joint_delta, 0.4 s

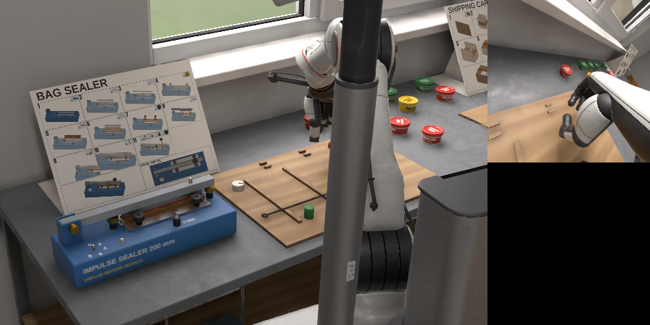R joints 20 29 89 -39 36 34, 714 -286 69, -3 -2 -100, 73 -69 0, 11, tips 24 44 154, 25 89 156, 9 62 106, -14 57 94, -30 56 84. Torso joints 388. Base. Camera -729 631 887, 80 -39 -47, -43 -90 1

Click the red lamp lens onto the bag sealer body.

R558597384624469345500t500500500i500500500m500500500r500500499l500500500 B500500500
